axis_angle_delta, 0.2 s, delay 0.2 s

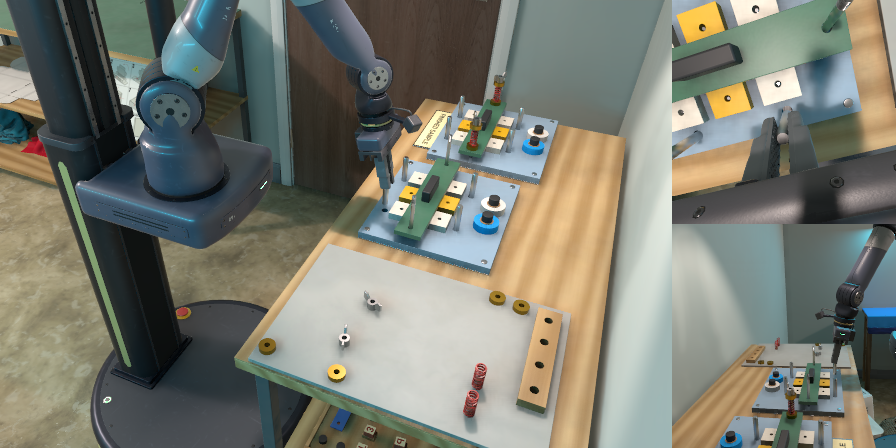R 405 185 874, 21 0 -98, -1 -100 0, 11. Base. Camera 697 -754 1531, -31 72 -62, 92 40 1

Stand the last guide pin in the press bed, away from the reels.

position: 0.0 0.0 -0.3; rotation: 0.51 -0.78 0.36 0.1; gripper: 0.0
base: 0.0 0.0 0.0
